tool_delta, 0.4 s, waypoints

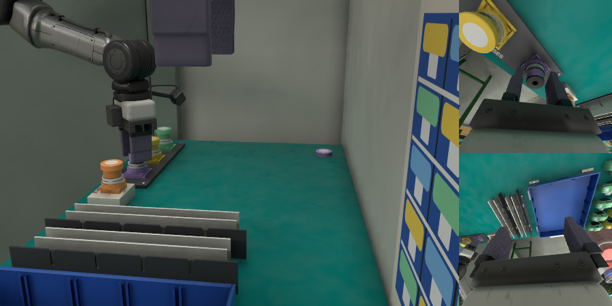R -24 22 375, 0 100 0, -16 0 -99, 94. L -180 249 844, 0 100 -1, 51 0 -86, 42. Base. Camera 302, 0 29 96, 100 1 0

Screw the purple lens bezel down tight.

R500500500 L500499500500500441483 B500500500
